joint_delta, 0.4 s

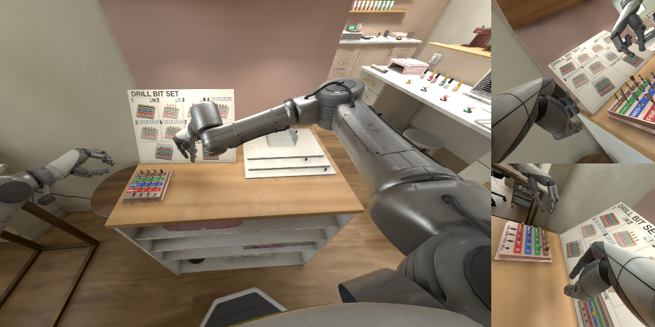R joints 86 38 -87 109 50 -51 63, 635 81 88, 5 4 -100, 73 68 7, 6, tips 16 34 135, 17 66 136, 7 48 80, -11 43 71. L joints 13 56 -3 109 81 -40 -20, 669 382 76, 47 -33 -82, -67 47 -57, 15, tips 16 -35 134, 24 -66 136, 6 -66 135, -11 -67 131. Torso joints 638. Base. Head -14 45. Camera 134 -18 519, 68 -17 -71, -24 -97 0

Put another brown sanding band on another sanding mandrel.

R487655483577594598325501t500500500i500501500m500500500r500500500 L500501499500501501500499t500501501i500500500m500500501r500499500 B500500500 E501500
